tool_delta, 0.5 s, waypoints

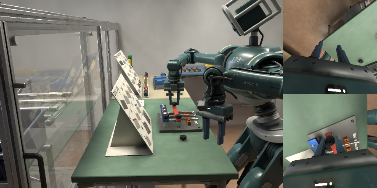R 169 410 1437, 0 100 1, 98 0 -18, 30. L 224 359 817, 0 100 0, -61 0 79, 46. Base. Camera 493, -1 24 97, 100 4 0

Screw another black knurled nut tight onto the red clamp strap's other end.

R500500500500500500515 L500500500 B500500500
